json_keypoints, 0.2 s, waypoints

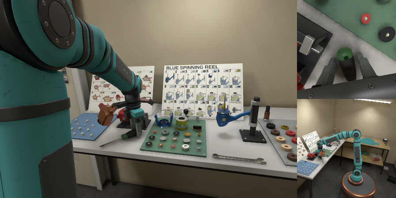R 665 96 13, 0 0 -100, -68 -74 0, 46. Base. Camera -18 -216 430, 89 31 -33, 31 -95 -7
{"arm": {"points": [665.2, 96.6, 133.1, 687.3, 120.5, 12.9, 642.8, 71.8, 13.2]}, "base": [0.0, 0.0, 0.000]}

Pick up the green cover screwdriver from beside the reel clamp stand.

{"arm": {"points": [665.2, 96.6, 130.1, 687.5, 120.5, 10.0, 642.9, 71.9, 10.2]}}
